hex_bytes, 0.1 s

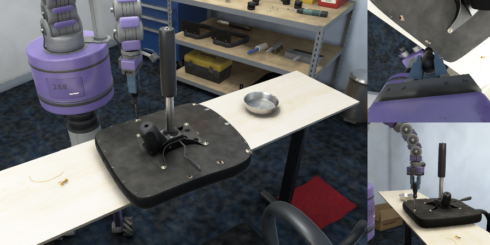R -187 616 1128, -2 100 0, -17 0 -99, 29. Base. Camera 826, -1 57 82, 100 1 0

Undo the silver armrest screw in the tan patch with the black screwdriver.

8047F37FF7EB807542FFF800800800
